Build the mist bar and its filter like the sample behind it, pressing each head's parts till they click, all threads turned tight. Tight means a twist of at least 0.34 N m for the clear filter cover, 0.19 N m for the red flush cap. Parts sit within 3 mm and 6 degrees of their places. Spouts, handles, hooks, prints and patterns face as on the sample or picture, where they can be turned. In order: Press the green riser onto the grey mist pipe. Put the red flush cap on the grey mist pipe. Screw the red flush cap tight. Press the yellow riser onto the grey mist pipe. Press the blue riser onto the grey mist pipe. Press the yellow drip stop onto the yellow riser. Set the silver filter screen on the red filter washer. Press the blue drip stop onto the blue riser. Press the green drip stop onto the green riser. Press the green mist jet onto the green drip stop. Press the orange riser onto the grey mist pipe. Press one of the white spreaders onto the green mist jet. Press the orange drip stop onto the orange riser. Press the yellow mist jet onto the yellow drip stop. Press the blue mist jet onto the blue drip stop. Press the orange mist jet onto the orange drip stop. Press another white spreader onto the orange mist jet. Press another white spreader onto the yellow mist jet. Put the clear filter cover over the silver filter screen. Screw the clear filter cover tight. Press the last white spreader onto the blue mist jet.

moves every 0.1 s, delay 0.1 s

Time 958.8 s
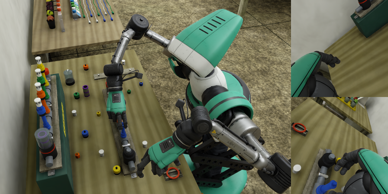C542 R477715449504600496508495400046t515515624i525576625m507576625r490541562l478539556e492662556 L510684371501600499597500524096t515512623i524395624m506394625r490460566l479461559e600685365

R534505473t500497500r500500502l501499502e506485476
R538512469r500500502l501499503e507485471
R540516468500500501500r500500502e508486468
R539518469r500499501
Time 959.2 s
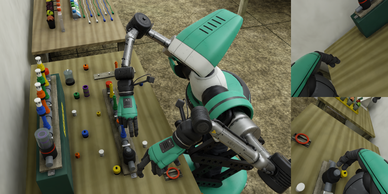C542 R489715439503600497508497400066t515506624i524587625m507587625r490541564l479539558e494657546 L510684371501600499597500524096t515512623i524395624m506394625r490460566l479461559e600685365

R538520470500500501500r500499501e506495466
R537522471
R537523471
R536524471500500501500
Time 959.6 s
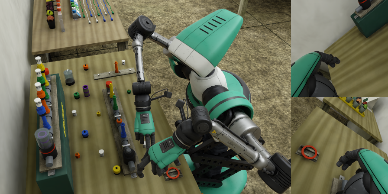C542 R505724426502600498509498400066t514506624i524587625m507587625r490541566l479539560e497654532 L510684371501600499597500524096t515512623i524395624m506394625r490460566l479461559e600685365

R535525472e514501460
R533525474500500501500e508510464
R528523478e503515470
R522520482e501516476
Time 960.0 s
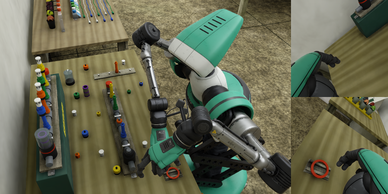C542 R519734414501600499509499400066t514506624i524587625m507587625r490540566l479539560e502654515 L510684371501600499597500524096t515512623i524395624m506394625r490460566l479461559e600685365

R516515487e499515483
R511511492500500500500e498513489
R505505496e499507494
Re499503498
